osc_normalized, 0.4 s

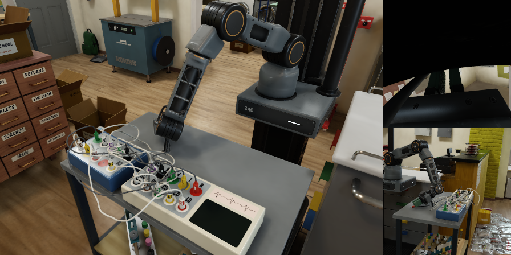R 393 -276 871, -62 -63 -47, 71 -70 0, 11. Base. Camera 1004 283 1372, -69 -50 -53, -59 81 1

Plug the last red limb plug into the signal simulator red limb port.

[0.002, -0.027, 0.511, 0.168, -0.176, -0.087, 0.84, 0.000, 0.000, 0.000]
